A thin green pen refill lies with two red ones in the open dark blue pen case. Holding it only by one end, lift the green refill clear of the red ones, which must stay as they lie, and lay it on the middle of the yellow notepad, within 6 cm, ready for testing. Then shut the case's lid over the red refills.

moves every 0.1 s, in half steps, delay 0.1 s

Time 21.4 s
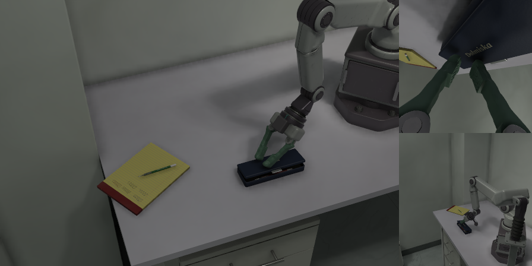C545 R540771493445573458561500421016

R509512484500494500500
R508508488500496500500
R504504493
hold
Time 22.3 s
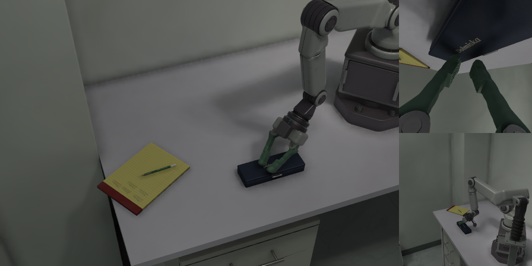C545 R541771490447573456564500423016

R496420496500500500540
R494420495500500500540
R494428495500500500540
R494444495500500500532
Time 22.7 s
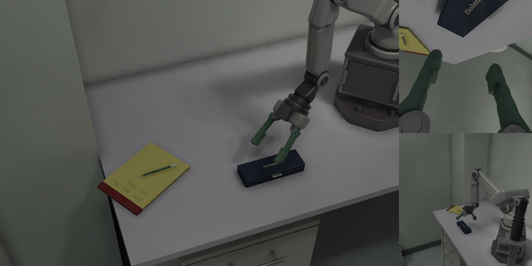C545 R540754489447573456564500423075

R496462496
R497480497
hold
hold
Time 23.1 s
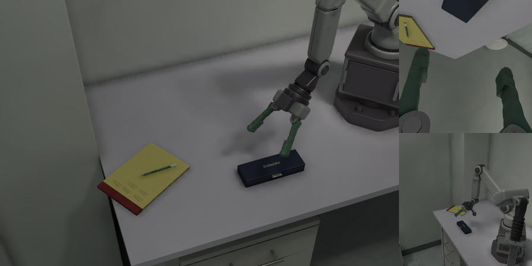C545 R540747489447573456564500423100

hold
hold
hold
hold
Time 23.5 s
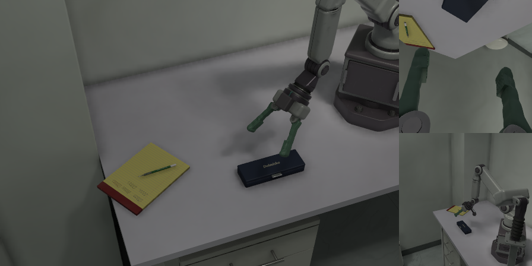C545 R540747489447573456564500423100

hold
hold
hold
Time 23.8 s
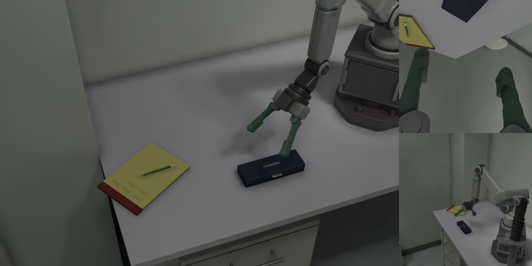C545 R540747489447573456564500423100

hold
hold
hold
hold
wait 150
done
